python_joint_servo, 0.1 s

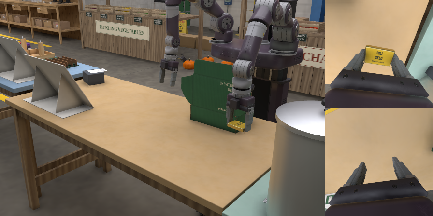R joints 22 44 8 129 -17 -11 -5, 365 -298 125, 17 -1 -99, 0 100 -1, 76. L joints 13 58 10 74 0 38 -13, 534 302 122, -1 0 -100, -1 100 0, 74. Torso joints 786. Base. Camera 1556 1003 662, -62 -70 -36, -75 67 0
right.servo_j([0.385, 0.764, 0.132, 2.259, -0.302, -0.185, -0.085])
right.gripper.move(0.076)
left.servo_j([0.233, 1.018, 0.171, 1.298, 0.002, 0.661, -0.227])
left.gripper.move(0.074)
torso.move(0.786)
base.move(0.000, 0.000, 0.000)

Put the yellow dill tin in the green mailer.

right.servo_j([0.384, 0.770, 0.128, 2.252, -0.308, -0.180, -0.078])
left.servo_j([0.230, 1.026, 0.167, 1.290, -0.001, 0.667, -0.222])
left.gripper.move(0.064)
base.move(-0.051, 0.001, 0.065)
